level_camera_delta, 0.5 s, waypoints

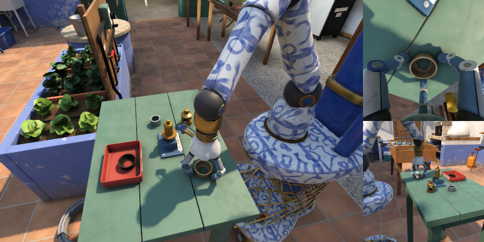R 58 522 355, -1 100 -1, 96 1 29, 70, tips 0 -43 146, 37 22 146, -37 21 146. Base. Camera 1359, -2 67 74, 100 2 0

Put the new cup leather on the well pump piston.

R500500500500501500469t500512499i488493499m513493499 B501499500
